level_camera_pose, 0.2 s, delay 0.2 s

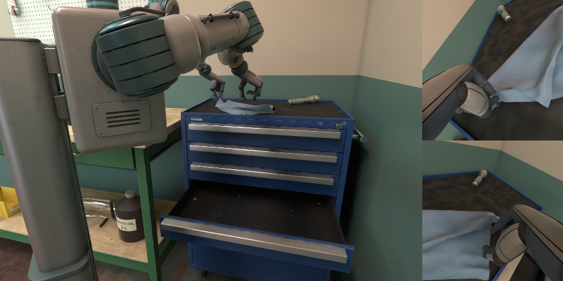R 158 148 1042, -7 94 34, 99 2 13, 12, tips 15 26 122, 15 70 123, 7 36 86, -8 31 78, -18 32 71. L 31 177 1273, -1 100 -2, -88 -2 -47, 0, tips 16 -44 120, 17 -59 122, 7 -33 70, -8 -29 64, -17 -31 57. Camera 606, -1 30 95, 100 2 0
R539537510493594534599502513012t500500500i500500500m500500500r500500500l500500500 L508544568499600498412498453000t500500500i500500500m500500500r500500500l500500500

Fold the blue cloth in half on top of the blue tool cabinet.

R532545509496591541600502506013i501501501 Lt503476487i505529487r499500499l501499502
